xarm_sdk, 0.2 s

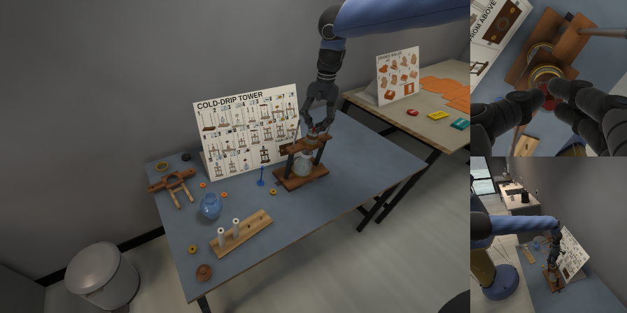R 772 -453 281, -7 -2 -100, -68 -73 6, 5, tips 0 -15 177, 15 8 176, -15 17 179. Base. Head -10 43. Camera 138 -22 774, 72 -13 -69, -18 -98 0
arm.set_servo_cartesian([772.4, -452.5, 280.5, 176.5, 2.1, -42.8])
arm.set_gripper_position(31)
arm.move_thumb(0.0, -15.3, 176.7)
arm.move_index(15.2, 8.1, 176.0)
arm.move_middle(-15.2, 17.2, 179.0)
base.move(0.0, 0.0, 0.0)
head.move(-10.2, 43.1)

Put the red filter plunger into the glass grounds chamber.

arm.set_servo_cartesian([772.4, -452.2, 280.2, 176.5, 2.1, -42.8])
arm.set_gripper_position(135)
arm.move_thumb(0.0, -26.3, 176.7)
arm.move_index(15.2, 20.1, 177.0)
arm.move_middle(-15.2, 25.2, 178.0)
base.move(0.0, 0.1, 0.0)
